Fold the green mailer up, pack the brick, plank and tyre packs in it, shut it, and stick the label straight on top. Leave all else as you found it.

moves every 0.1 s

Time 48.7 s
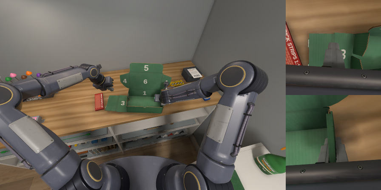C550 R530665379497583556600506497009e568556312 L443643383531591527595469496000e393567299 E500550

R504505502504501515500 L453511502496502480500
R504505501504501515500 L478519501499501489500
R504505501504501511500 L504524500
R503505501504501505500 L522521498
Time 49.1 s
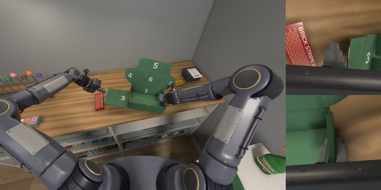C550 R531665379480580557596527497009e578558309 L432651384549584524587451496000e383580298 E500550

L527508498
L522489498
L518478498500500500530
R500505502503501497500 L520482498500500497500
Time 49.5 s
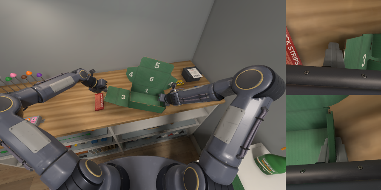C550 R531665379479579557596528496009e579558309 L442648383548584524587451496000e386577300 E500550

R500505502503501494500 L524492499500500494540
R499506502503501491500 L526500499500500492540
R499506502503501490500 L523504498499500492540e496515506
R499506502503501490500 L516504498499500492540
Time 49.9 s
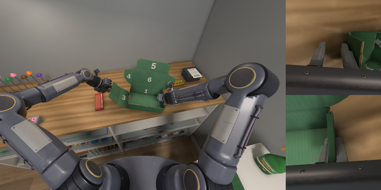C550 R531664379487582556598518496009e573556310 L452647383557579523582442496039e386579302 E500550

R499506502503501491500e490505510 L510504499500500492538
R499506501503501492500e489505510 L509503500500500492500
R500506501503501491500 L511502499500500493500
R500506501503501490500 L518502498500500493500
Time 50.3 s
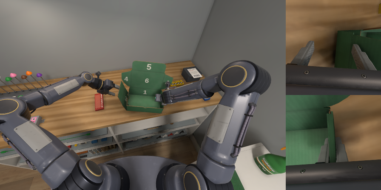C550 R530665379496583556600507496009e567555311 L456649383565572523575434496077e383586303 E500550

R501506501503501492500 L527500498500500494500
R501506501 L535500498500500496500
L536501497
L531502497
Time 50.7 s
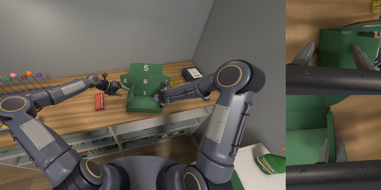C550 R530665379500583556600502496009e565555312 L469650382569568523571429497076e386587307 E500550

L524503498
L518507498
L513509499500500503494
L509508499500500508500
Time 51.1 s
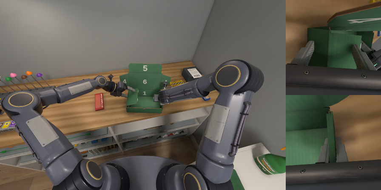C550 R530665379502583556600500496009e564555312 L477652382569569523571430497077e391586311 E500550

L506508499501500514489
L504509499502500522500e537463509
L505508498502500527490e549459510
L505509498502500528500
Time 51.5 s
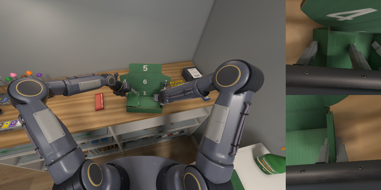C550 R530665379502583556600500495009e564555312 L478656382545586525589454496061e406571315 E500550

L505509498502500526490
L503511499503499524490
L504512498505499521490
L503514498507499516490
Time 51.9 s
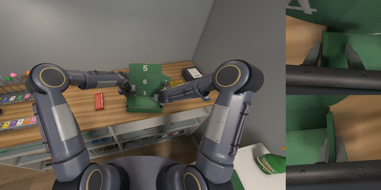C550 R530665379502583556600500495009e564555312 L477659382510595531600491496047e427560317 E500550

L503514499509500509490
L500514499512500504490
L500511499515500499490e519490495
L497507497515500498490e518489493
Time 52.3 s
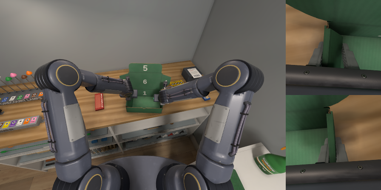C550 R530665379502583556600500495009e564555313 L475663383501588547600502496033e437556315 E500550

L497502496513501498490e517490492
L495498497507501499490e508493493
L495496498502500499490
L496497499501500500490
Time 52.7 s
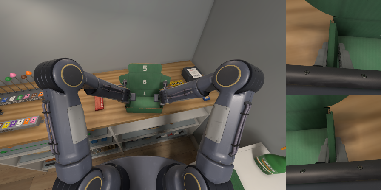C550 R529665379501583556600501497009e564555312 L473663382503582557600500496018e441552312 E500550

L498498499501500500491
L499498500501501500491
L500499500501501501492
L501499500501501501494
